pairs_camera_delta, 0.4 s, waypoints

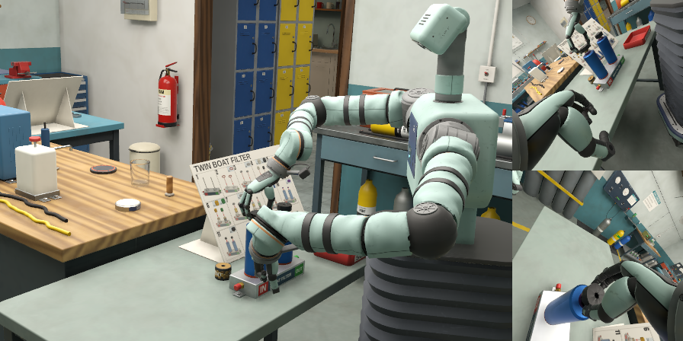R 4 113 1588, -4 96 26, -96 4 -26, 32, tips 10 16 104, 19 59 105, 4 61 105. L 26 244 1310, 13 94 33, 36 26 -89, 21, tips 14 -16 90, 14 -63 92, 5 -36 62. Base. Camera 722, 4 -97 -26

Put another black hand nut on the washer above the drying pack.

R: position x=-2 y=+2 z=-2 rotation rx=-1.4 ry=+31.7 rz=+9.1 grip=-14 thumb thumb_x=+8 thumb_y=+32 thumb_z=-11 index index_x=-2 index_y=-19 index_z=-6 middle middle_x=+0 middle_y=-10 middle_z=-3 | L: position x=-1 y=+1 z=-1 grip=+1 thumb thumb_x=+0 thumb_y=+0 thumb_z=+0 index index_x=+0 index_y=+0 index_z=+0 middle middle_x=+0 middle_y=+0 middle_z=+0 | base forward=+0 left=+0 turn_left=+0.0
